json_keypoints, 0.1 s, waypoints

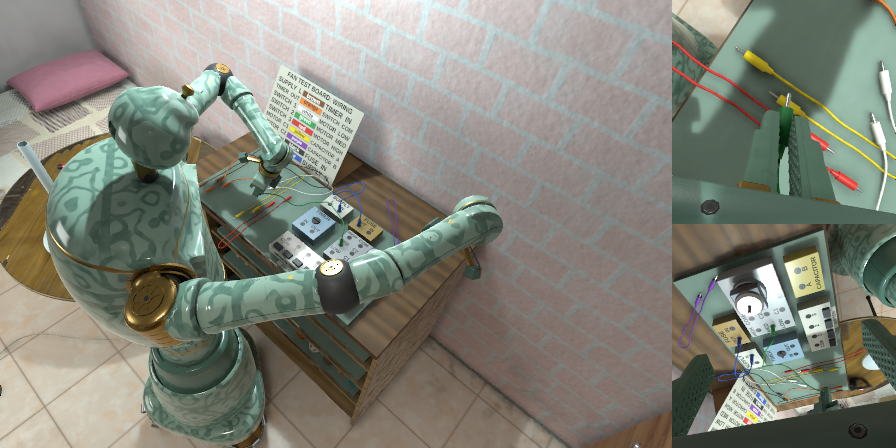R 593 -181 1178, -18 35 -92, -89 -46 1, 110. L 284 317 934, -31 22 -93, 59 81 0, 9. Base. Camera 207 -653 1948, 22 60 -77, 96 -26 7
{"right": {"points": [615.4, -222.8, 1288.9, 651.0, -151.5, 1178.1, 535.6, -211.2, 1178.8]}, "left": {"points": [321.2, 290.0, 1044.7, 292.9, 328.6, 933.7, 275.9, 305.0, 933.7]}, "base": [0.0, 0.0, 0.000]}

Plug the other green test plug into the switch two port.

{"right": {"points": [615.4, -222.1, 1289.3, 650.8, -150.9, 1178.3, 535.8, -211.5, 1179.0]}, "left": {"points": [344.7, 226.0, 1096.5, 355.8, 228.9, 976.6, 342.2, 214.3, 976.7]}, "base": [0.1, 0.1, 0.000]}
